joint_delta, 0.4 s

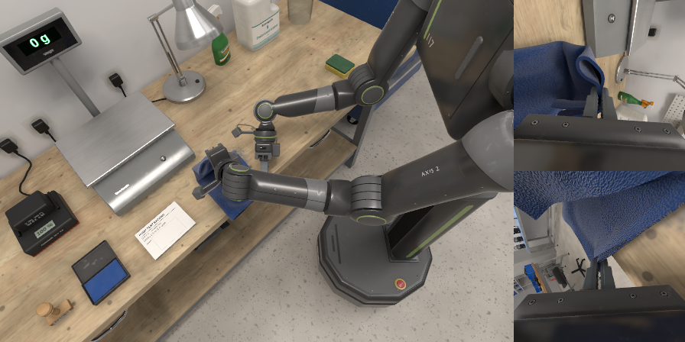R joints 17 -9 68 40 -78 3, 496 16 925, 5 74 -67, -4 -67 -74, 4. L joints 26 -6 70 43 -60 30, 633 -7 1026, 45 -71 -54, 29 -46 84, 5. Torso joints 940. Camera 444 473 1743, 8 -51 -85, -100 -2 -8

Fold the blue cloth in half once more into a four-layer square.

R499499501499500502496 L434522549540497464496
